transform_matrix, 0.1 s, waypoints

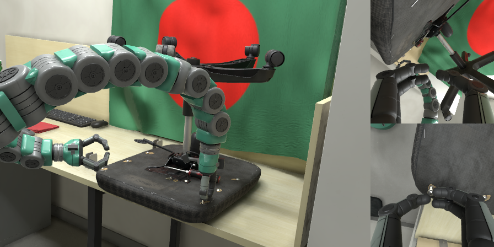R 655 -593 83, 0 0 -100, 99 16 0, 1, tips 0 -11 128, 12 9 129, -12 6 129. L 681 -235 152, 58 -82 1, 58 42 70, 11, tips 0 15 130, 12 -13 131, -12 -14 131. Camera -406 -931 591, 90 36 -25, 39 -92 7
right matrix: -0.161 0.987 0.001 0.655 0.987 0.161 -0.002 -0.593 -0.002 0.001 -1.000 0.083; gripper: 0.001; thumb: 0.000 -0.011 0.128; index: 0.012 0.009 0.129; middle: -0.012 0.006 0.129
left matrix: 0.573 0.582 0.577 0.681 0.399 0.416 -0.817 -0.235 -0.716 0.698 0.006 0.152; gripper: 0.011; thumb: 0.000 0.015 0.130; index: 0.012 -0.013 0.131; middle: -0.012 -0.014 0.131

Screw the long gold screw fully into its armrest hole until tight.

right matrix: 0.546 0.838 0.001 0.649 0.838 -0.546 -0.003 -0.593 -0.002 0.002 -1.000 0.081; gripper: 0.000; index: 0.012 0.006 0.129; middle: -0.012 0.007 0.129
left matrix: 0.568 0.589 0.575 0.681 0.394 0.418 -0.818 -0.236 -0.722 0.692 0.006 0.152; gripper: 0.010; index: 0.012 -0.014 0.131
